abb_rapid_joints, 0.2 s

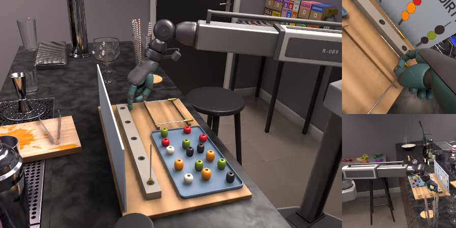R joints 38 92 216 16 -70 -37, 674 -417 31, -17 1 -99, 98 -6 -17, 0, tips 33 78 94, 28 107 116, 5 29 74, -8 26 69, -19 29 64. Torso joints 699. Base. Camera 1121 390 471, -50 -73 -47, -84 55 4
MoveAbsJ [38.0,92.3,216.3,16.0,-70.1,-36.9], vmax, fine, tool0;
g_MoveTo 0.0;
Set_thumb [32.8,78.2,94.5];
Set_index [28.3,107.2,115.9];
Set_middle [5.3,28.9,74.0];
Set_ring [-8.1,26.3,68.9];
Set_little [-18.9,28.6,63.9];
Set_torso [699.0];
Set_base [0.0,0.0,0.0];

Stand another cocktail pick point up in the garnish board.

MoveAbsJ [39.1,92.3,223.1,16.2,-70.2,-37.7], vmax, fine, tool0;
Set_thumb [32.9,78.7,94.8];
Set_index [26.5,113.4,113.3];
Set_middle [5.3,28.8,74.2];
Set_ring [-8.3,26.1,68.9];
Set_little [-18.3,28.9,64.4];
